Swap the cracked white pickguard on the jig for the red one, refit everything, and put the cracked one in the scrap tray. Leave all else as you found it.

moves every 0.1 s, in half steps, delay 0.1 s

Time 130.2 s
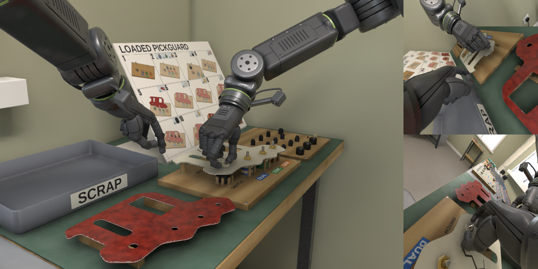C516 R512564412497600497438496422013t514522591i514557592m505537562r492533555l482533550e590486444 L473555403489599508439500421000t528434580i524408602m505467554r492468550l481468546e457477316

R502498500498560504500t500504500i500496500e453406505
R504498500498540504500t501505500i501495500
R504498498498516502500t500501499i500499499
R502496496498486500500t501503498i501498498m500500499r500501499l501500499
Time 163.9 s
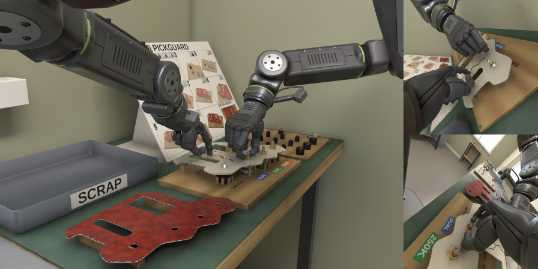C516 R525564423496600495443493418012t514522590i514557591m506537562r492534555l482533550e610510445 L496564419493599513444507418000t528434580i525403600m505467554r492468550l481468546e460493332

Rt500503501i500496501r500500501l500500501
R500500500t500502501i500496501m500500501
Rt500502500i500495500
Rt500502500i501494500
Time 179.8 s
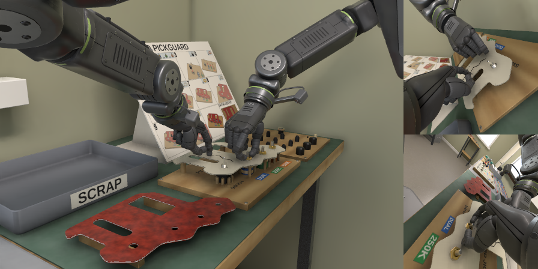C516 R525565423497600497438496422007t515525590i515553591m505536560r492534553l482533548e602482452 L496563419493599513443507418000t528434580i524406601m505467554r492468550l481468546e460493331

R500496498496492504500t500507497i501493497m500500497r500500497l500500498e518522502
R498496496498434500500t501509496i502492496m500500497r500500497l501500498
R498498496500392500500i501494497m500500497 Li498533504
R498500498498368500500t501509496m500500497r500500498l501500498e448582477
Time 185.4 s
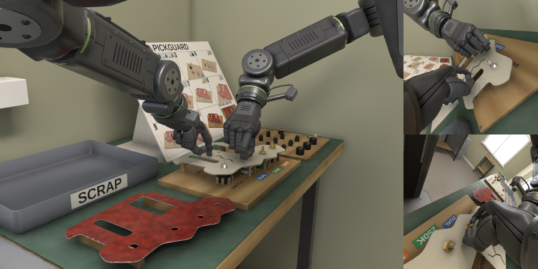C516 R525564423498600495470495405003t515528590i515551590m506537556r492534550l483533546e596490449 L496563419493599513443507418000t528434580i524406601m505467554r492468550l481468546e460493332

Rt500499500i500501500m500500502
R500502498t500498500i500502500
Rt500498500i500503500
Rt500497500i500503500
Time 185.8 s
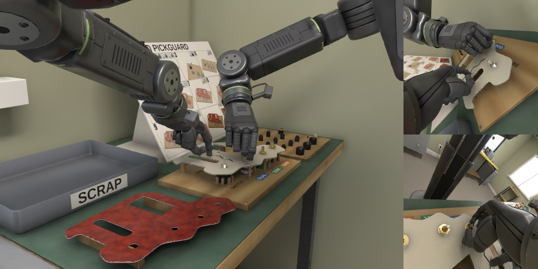C516 R525564423500600493510493401005t515526590i515551590m506537558r492533551l482533547e585491445 L496563419493599513443507418000t528434580i525406601m505467554r492468550l481468546e460493331

Rt499497500i499503500
hold
Rt500499500m500500502r500500502l500500501
Ri500501501m500500503r500500503
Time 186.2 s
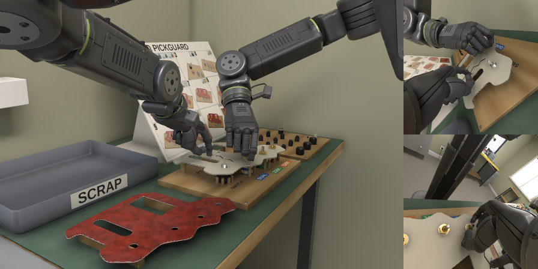C516 R525564423501600493511493401010t514523590i515555590m506537558r492533552l482533547e585491445 L496563419493599513443507418000t528434580i525406601m505467554r492468550l481468546e460493331

Ri500501501m500500503l500500501
Ri500501501m500500502l500500501 Li499533504
Rr500500501l500500501
Rm500500501l500500501
Rt500499501l500500501
Rl500500501
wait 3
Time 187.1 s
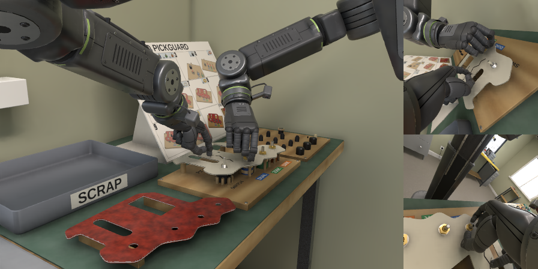C516 R525564423501600493511493401012t514522591i515556592m506537562r492533556l482533550e585491445 L496563419493599513443507418000t528434580i525406601m505467554r492468550l481468546e460493331

Rr500500501
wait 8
Li498532505
hold
hold
R498500502500542500500t500502499i500499499
R498498504500586500500t500505498i500496498m500500499r500501499e573486532
R500496504500624500500t500502499i500498499m499500500
R504496504500642500500t500504499i500496499m500500499r500500498l501500499e610460540
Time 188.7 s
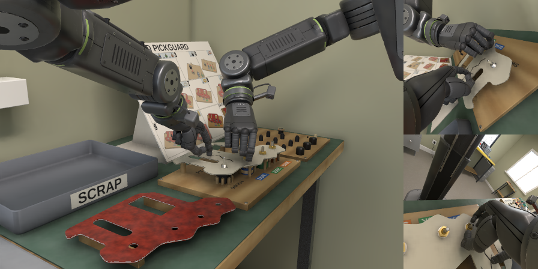C516 R524565423500600494503494400011t514523590i515556591m506537562r492533556l482533550e589491446 L496564419493599513443507418000t528434580i524405601m505467554r492468550l481468546e460493331

R506498505498648502500t501507498i501494498m500500497r500500497l501500498e589438531 Li498533504
R502498504498642504500t500499501i500500501m500500501r500500501l500500501
R502498502496604504500
R502500500496554504500t501500500i500498500m500500501r500500501l500500501 Li499532504
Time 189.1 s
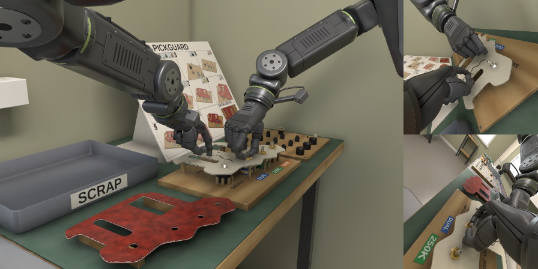C516 R525564424497600498429496430004t514527589i515552590m505537560r492534553l482533549e602482452 L496563419493599513443507418000t528434580i524407601m505467554r492468550l481468546e460492332

R500498496496482502500t500503499i500496499m500500498r500500498l500500498e516526502
R498496496498422500500t501505498i501495498m500500497
R498498496498380500500t500500501i500501501m500500501r500500501l500500501e480596484
R496498498498360502500t500502500i500498500r500500501l500500501
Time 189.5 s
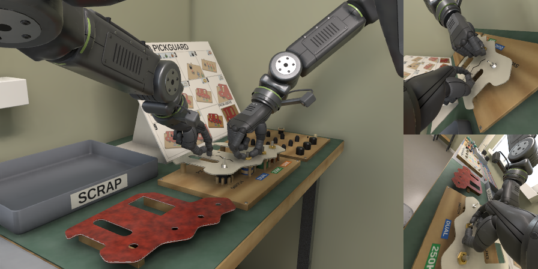C516 R525564424496600497422495437004t515527589i515551590m505536560r492534553l482533548e603480452 L496563419493599514443507418000t528434580i524406601m505467554r492468550l481468546e460493332

R496500498496354502500t500503499m500501500r500500499l501500500e397548461
R498502496496360502500t500502499m500500499l500500499e382524456
R500502498496396500500t500501500i500499500r500500499
R500502498498446500500t500499500i500501500r500500501l500500501 Li499532505
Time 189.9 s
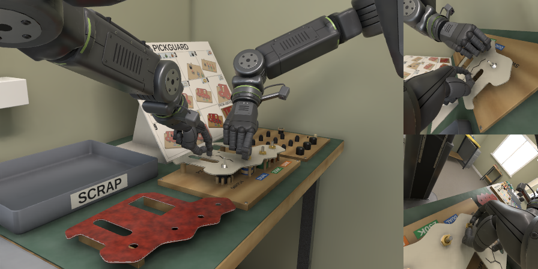C516 R525564423499600494485494401004t515527590i515551591m505537560r492534553l482533549e591490448 L496563419493599514443507418000t528434580i524406601m505467554r492468550l481468546e460493332

R500502500500518500500t500498500i500502500m500500501l500500501
R500500500500578500500i500502500e563488529 Li499532505
R502498502500618500500
R504496502500638500500
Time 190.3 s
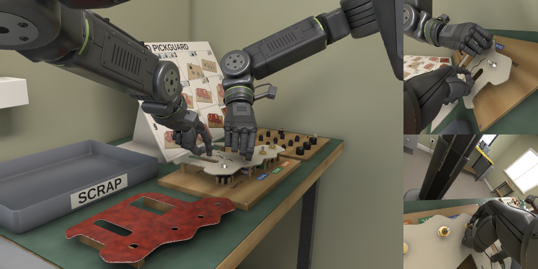C516 R524564423499600494495493400006t515526590i515553591m505536561r492534554l482533549e589490447 L496564419493599513443507418000t528434580i525405601m505467554r492468550l481468546e460493331

R504498504500646500500e583434531
R502498504498642502500t500502501i500498501m500500501r500500501
R500498504496606504500t500501500i500499500 Li499533504
R500496502495556506500t500504499i500497499m500500499r499500500
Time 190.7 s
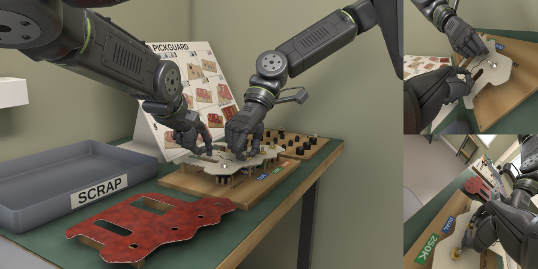C516 R525565424497600497429496429007t515526590i515553591m505536561r492534554l482533549e602482452 L496563419493599513443507418000t528434580i524406601m505467554r492468550l481468546e460493331

R498496498498484502500t500507497i501494497m500500497r500500498l501500498e520528502
R498496496500426500500t500508496i501493496e517582496
R498498496500384500500t501508496i501494497m500500497r500500498e483596486
R496500498498364500500t502509496i501494498m500500497r500500498l500500498
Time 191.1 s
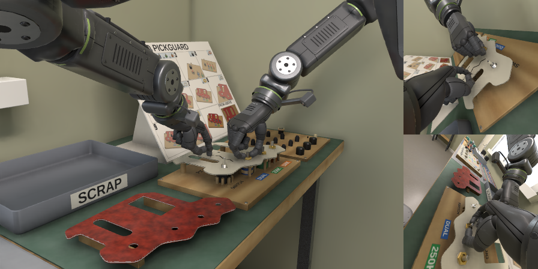C516 R525564424495600497418494443004t514527590i515550590m505536560r492534554l482533548e603480452 L496563419493599513443507418000t528434580i525406601m505467554r492468550l481468546e460493332

R498500496496354502500r500500498e401554464
R498502496496356500500t501507497i501494498
R500502498496390500500t500503499i500498499m500500501r500500501l501500500
R500502498498440500500t500499500i500501500l500500501 Li498532504
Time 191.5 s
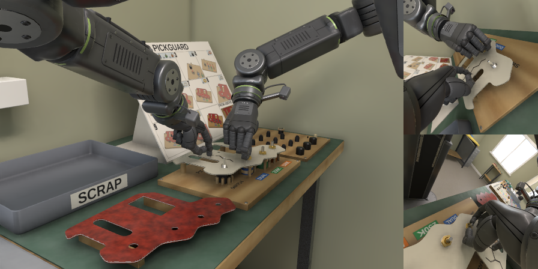C516 R524564423499600494483494402003t514528590i515551590m505536556r492534551l482533546e592490448 L496563419493599513443507418000t528434580i525407601m505467554r492468550l481468546e460493332

R500502500498510500500t500498500
R500500500500572500500t500498500i500502500e562490527
R502498502500616500500
R504496502500638500500t500499500e609462539
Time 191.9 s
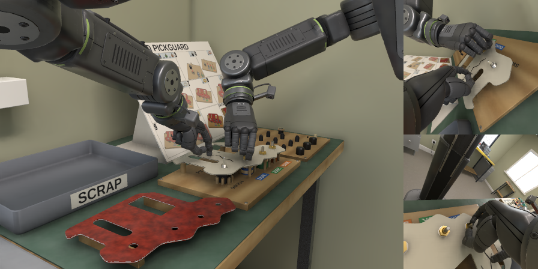C516 R524564423499600493497493400005t514526590i515552590m505536557r492534552l482533547e589492446 L496563419493599514443507418000t528434580i524406601m505467554r492468550l481468546e460493332

R504498504500644500500
R502500504498642502500t501501501i500500502m500500505r500500503l500500503e538402520
R500498502496610504500t501501500i500500501
R500496502495566506500t501504499i500497499m500500502r500500501l500500501
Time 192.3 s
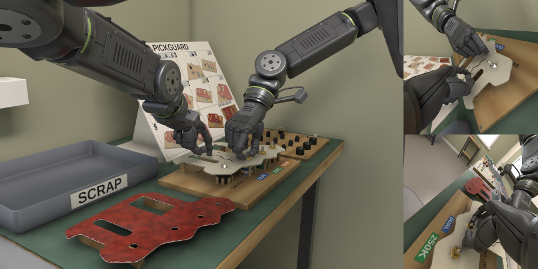C516 R525565424497600497438496422007t514525590i515553590m505536558r492534553l482533547e602484452 L496563419493599513443507418000t528434580i524406601m505467554r492468550l481468546e460492332

R500496498498496502500t501508497i501493497m500500498r500500498l501500498e512518501
R500496496500432500500t501509496i501492496e514574497 Li499532505
R498498496500386500500t501509496m500500497r500500497l501500498
R496500498498362500500i501494498m500500497l500500498e446584474
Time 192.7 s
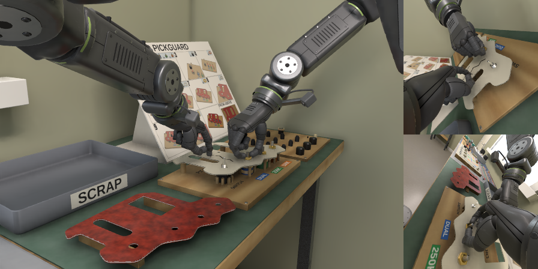C516 R525564424495600497420494440003t515527590i515550590m505536560r492534553l482533548e603479452 L496563419493599514443507418000t528434580i524406601m505467554r492468550l481468546e460492332

R496500498496354502500r500500498
R498502498496354502500t501508496i501494498m500500498r500500498e378530455
R500502498496386500500t500503499i500497499m500500501r500500499
R500502498496432500500t500499500i500500499r500500501l500500501
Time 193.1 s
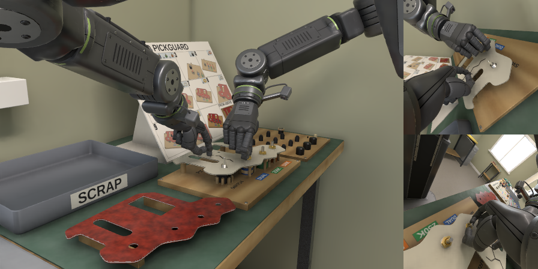C516 R524564423499600495481495402003t515528590i515551590m506536557r492533551l482533546e593490448 L496563419493599513443507418000t528434580i524406601m505467554r492468550l481468546e460493332

R500502500498502500500t500498500i500501500
R500500500500566500500t500498500i500502500e556492524
R502498502500612500500
R504496500500636500500e607464539
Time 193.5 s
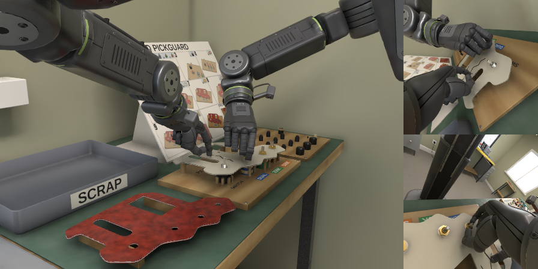C516 R524565423500600494497494400005t515526590i515552590m505536558r492533552l482533547e588490446 L496564419493599514443507418000t528434580i525405601m505467554r492468550l481468546e460493331

R504496502498644502500
R502498504498646502500t500502500i500500501m500500504r499500504l500500503e540402520 Li499533504
R502498504496612504500i500501501
Rt500505498i500497499m500500502r500501502l500500501
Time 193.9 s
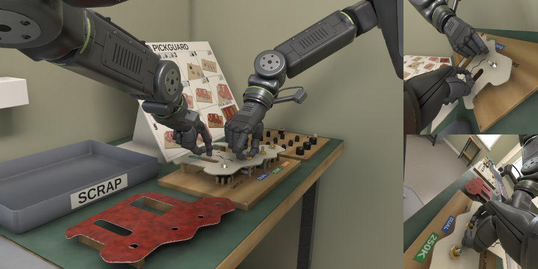C516 R525565424497600497432496427006t515526590i515553590m505536559r492533553l482533548e602483452 L496563419493599513443507418000t528434580i524406601m505467554r492468550l481468546e460493331

R500498498498498504500t501508496i501494497m500500498r500500498l500500498e516516504
R498496496500436502500t501509496i501493497l501500498e518574498
R496498496500390500500m500500497r500500498l501501498
R496498496498366500500m500500497r500500498l501501498e448584477
